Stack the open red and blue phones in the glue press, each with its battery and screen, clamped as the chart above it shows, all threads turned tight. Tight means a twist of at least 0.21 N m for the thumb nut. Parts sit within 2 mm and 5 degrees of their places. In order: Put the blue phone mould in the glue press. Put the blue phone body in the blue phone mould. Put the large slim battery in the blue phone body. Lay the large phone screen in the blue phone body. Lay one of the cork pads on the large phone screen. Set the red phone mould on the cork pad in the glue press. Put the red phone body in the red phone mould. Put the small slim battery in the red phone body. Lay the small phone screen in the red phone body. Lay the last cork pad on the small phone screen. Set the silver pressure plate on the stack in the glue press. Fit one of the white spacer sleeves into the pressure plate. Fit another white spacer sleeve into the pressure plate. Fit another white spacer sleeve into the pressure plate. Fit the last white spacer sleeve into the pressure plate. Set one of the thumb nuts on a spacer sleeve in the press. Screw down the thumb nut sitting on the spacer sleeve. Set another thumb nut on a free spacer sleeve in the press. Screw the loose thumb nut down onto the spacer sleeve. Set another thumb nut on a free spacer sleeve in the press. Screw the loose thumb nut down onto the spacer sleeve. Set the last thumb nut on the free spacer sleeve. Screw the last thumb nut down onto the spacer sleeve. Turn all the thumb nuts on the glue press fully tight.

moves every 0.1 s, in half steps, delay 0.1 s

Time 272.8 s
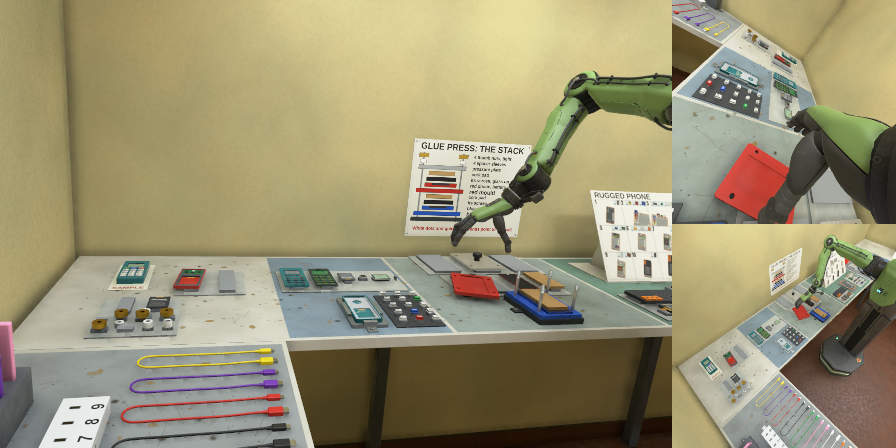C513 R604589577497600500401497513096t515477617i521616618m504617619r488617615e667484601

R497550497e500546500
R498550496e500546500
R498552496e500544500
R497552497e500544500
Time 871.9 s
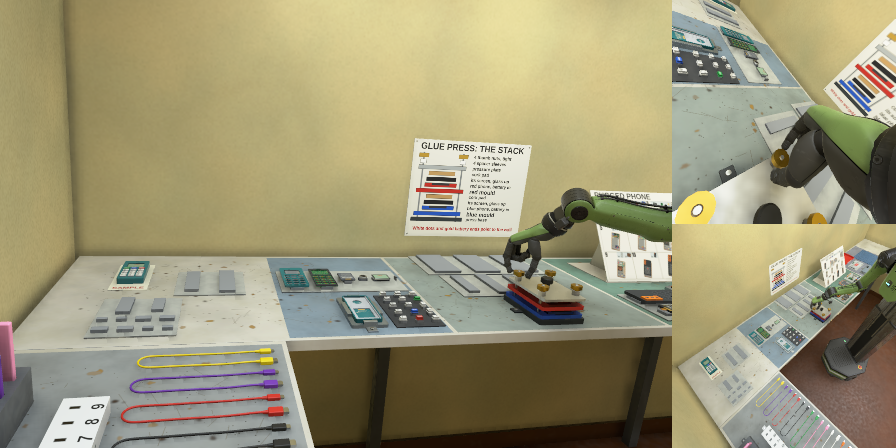C513 R627598566499600501426499568016t515525624i515569625m506543574r490540566e719553535

Rt500499500i500501500m500500501r501500500
Rt500496500r500500501
hold
Rt500499500
hold
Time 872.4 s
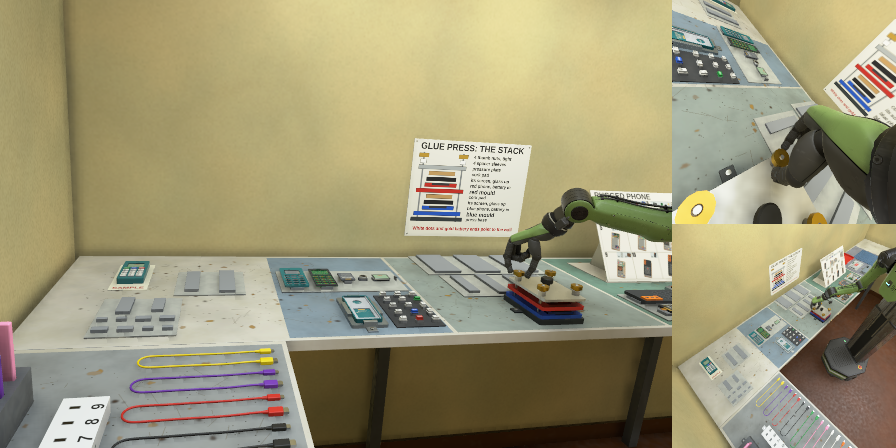C513 R627598566499600501426499568018t515524624i515570625m506543575r490540566e719553535

hold
R528500499503498501500
R545500502
R511500524504502500500
R457500541504504500500
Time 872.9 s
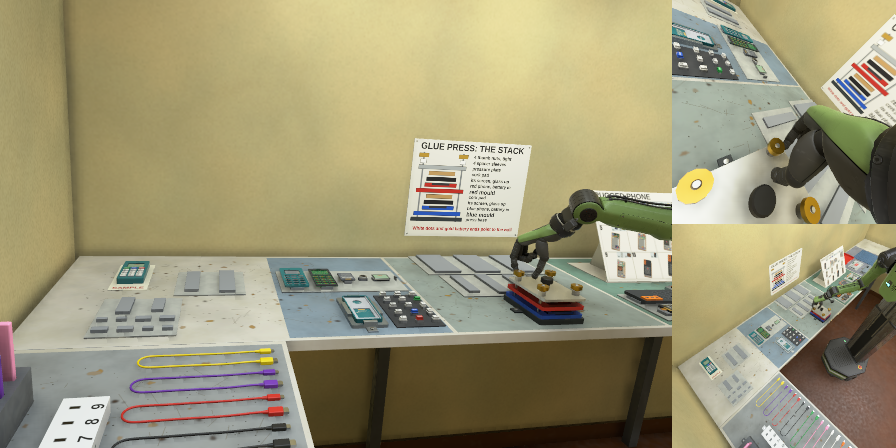C513 R632598568498600503426497568019t515524624i515571625m506543575r490540566e724551537

R431500513499500498500
R442500469493496499500
R493498440490494502500t507505500
R538494439t514511500
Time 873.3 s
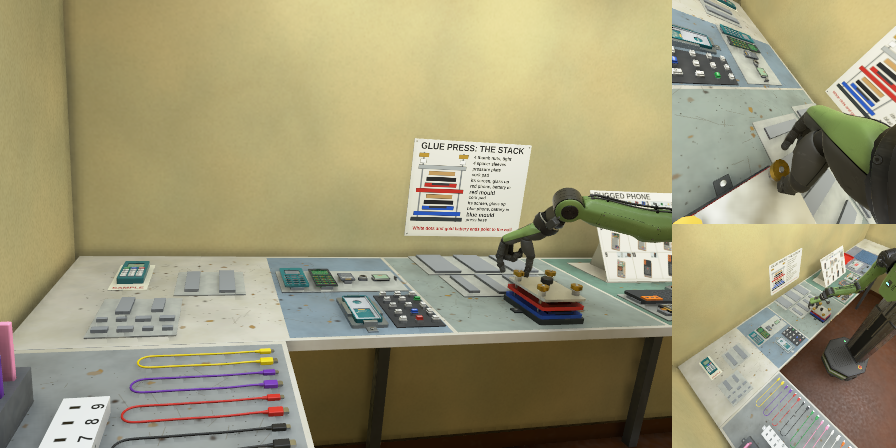C513 R623598565499600500425499566025t510517624i515570625m506543575r490540566e715554533

R563500483500500500500t509509499
R554500533506504499500t502502500
R512506562508506499500t500499501i499493500
R470504561506506499500t498499501i499487499
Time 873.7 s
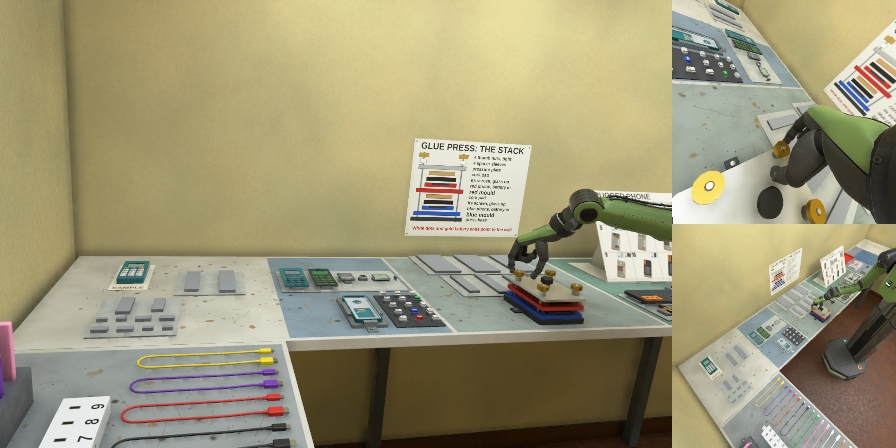C513 R631598568499600503426497567019t517525624i515573626m506543575r490540566e723551537

R465496515500502500500i499495499
R487498466495498498500t499500500i499499500
R500498465i500501500
R502496486
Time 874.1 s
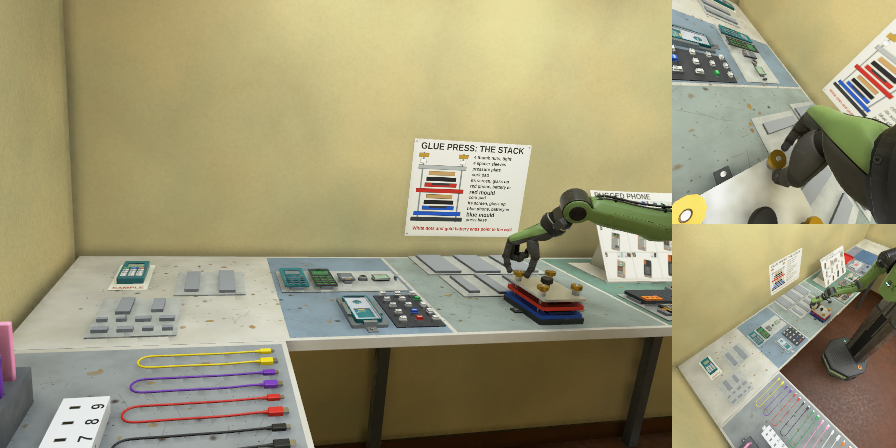C513 R627598566499600501426498567018t514523625i515569625m506543575r490540566e719553535

hold
hold
hold
hold
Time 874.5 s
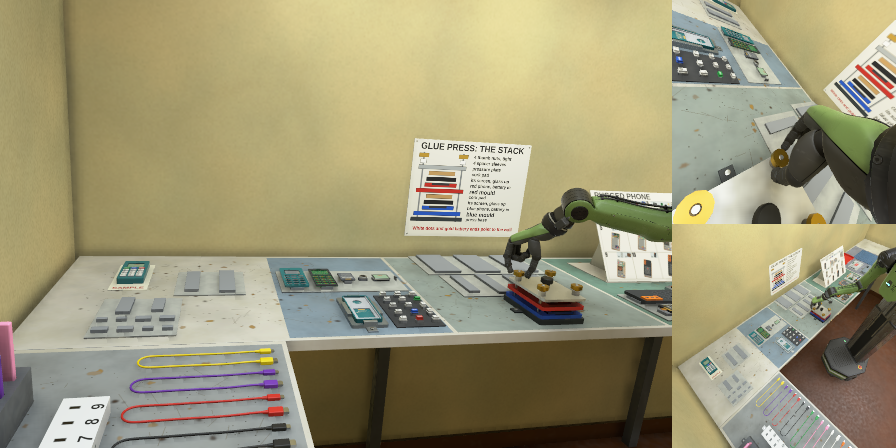C513 R627598566499600501426498567018t515524625i515569625m506543575r490540566e719553535

hold
hold
R494502492499498503500t500494500i499507500
R490500483497498503500
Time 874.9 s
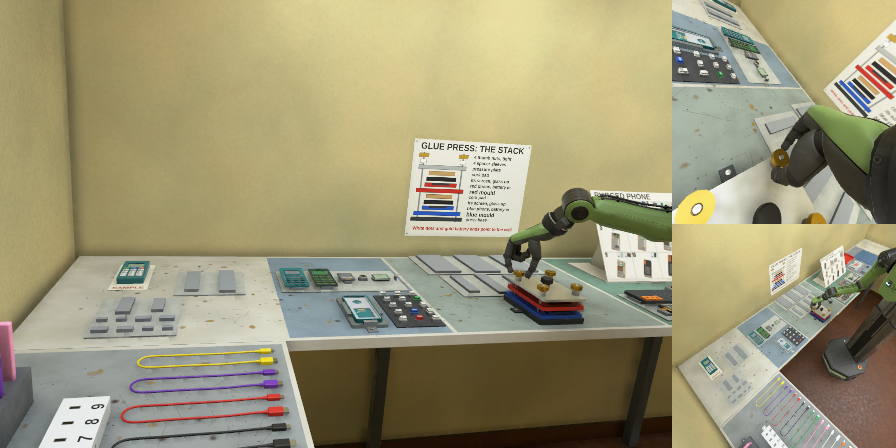C513 R627598566498600501426498567020t515523625i515571625m506543575r490540566e719553535

R489500476495500504500i500506500
R493498475495500504500
R503500472495500504500
R513502475495500504500
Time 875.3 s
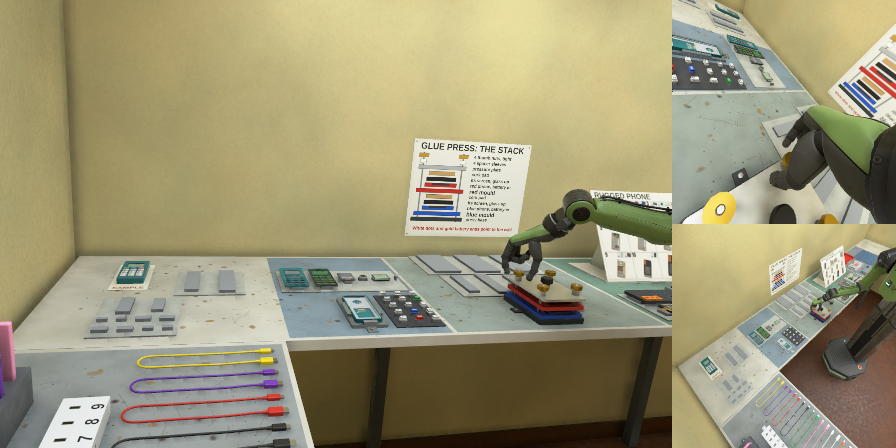C513 R625597560495600498426498567027t515518625i515576625m506543575r490540566e719554531

R519502478495502504500
R520500480495502504500
R517500488
R512500492
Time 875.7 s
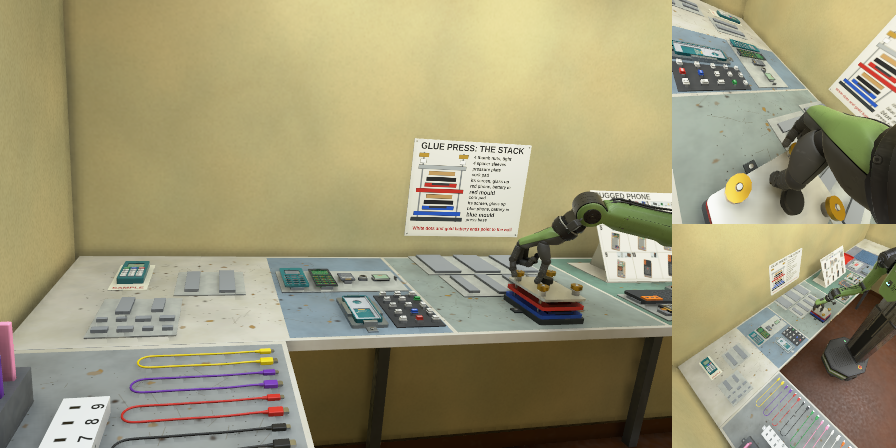C513 R629598556493600495426498568027t515518625i515577625m506543575r490540566e724553529

R505500498
hold
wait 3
R502500504500502500500
R502500505
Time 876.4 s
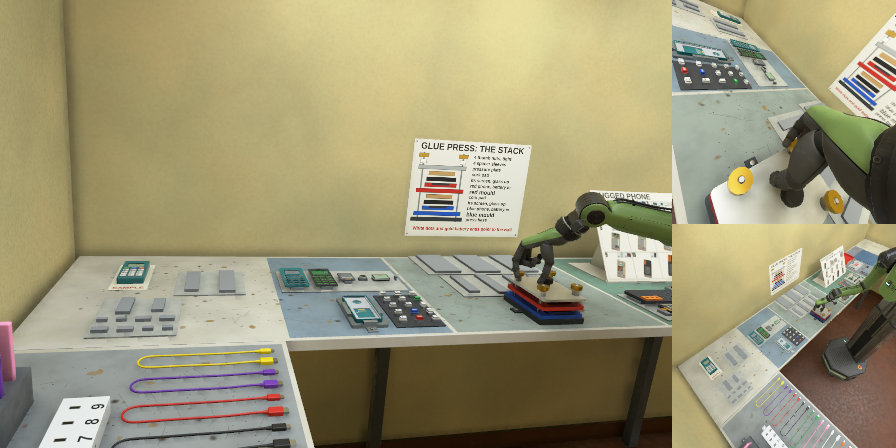C513 R630598556493600495426498568027t515518625i515577625m506543575r490540566e725553529

R501500508500502500500
R500500509500502500500
R498502510500504500500
R497502512
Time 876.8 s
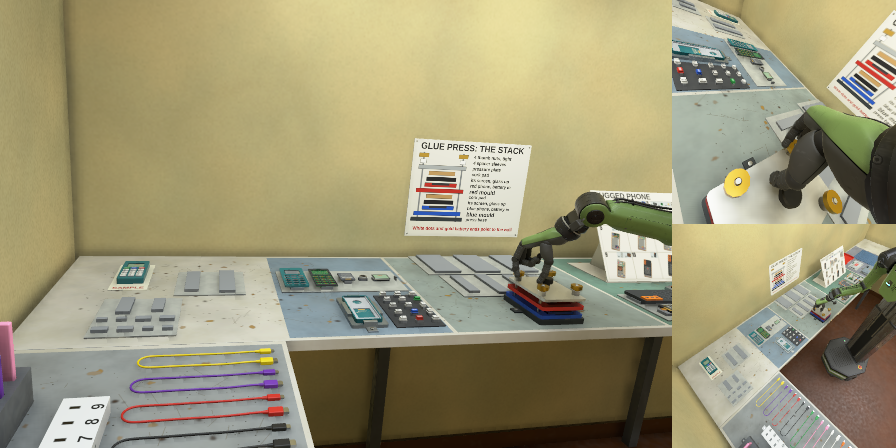C513 R630598557492600495427498569026t515518625i516574625m506543575r490540566e725553530

R495500513i498503500
R493500514500502500500
Ri497507501
R500502509500502500500i497509501
